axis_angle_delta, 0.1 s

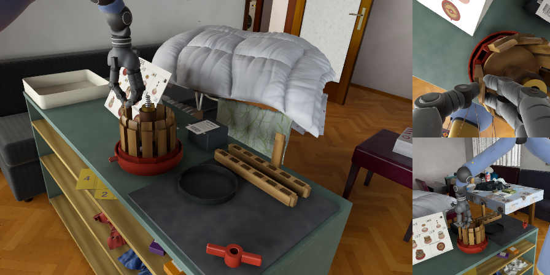R 646 284 208, 2 -3 -100, 44 -90 4, 2, tips 0 -12 176, 15 12 178, -15 13 177. Base. Camera 229 -636 600, 57 68 -47, 78 -62 6

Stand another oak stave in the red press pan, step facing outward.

position: 0.0 0.0 -0.4; gripper: 0.0; thumb: 0.0 2.1 -1.1; index: 0.0 -1.7 -0.8; middle: 0.0 -1.7 -0.8
base: 0.0 0.0 0.0
